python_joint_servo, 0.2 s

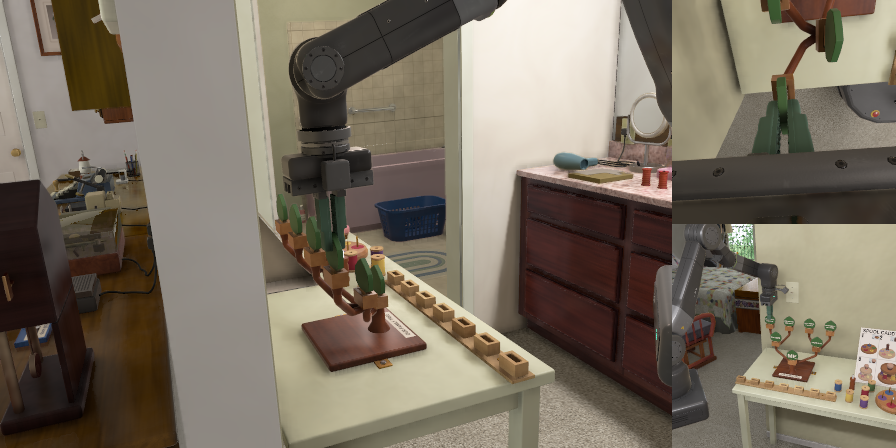R joints -33 43 71 0 67 -104, 569 254 239, -1 0 -100, -68 -74 1, 7. Torso joints 430. Base. Camera 220 863 448, 47 -84 -26, -88 -47 -7
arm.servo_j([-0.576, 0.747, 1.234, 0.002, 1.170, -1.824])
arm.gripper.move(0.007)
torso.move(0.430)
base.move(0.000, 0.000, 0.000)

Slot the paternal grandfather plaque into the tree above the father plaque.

arm.servo_j([-0.576, 0.748, 1.232, 0.003, 1.173, -1.823])
arm.gripper.move(0.027)
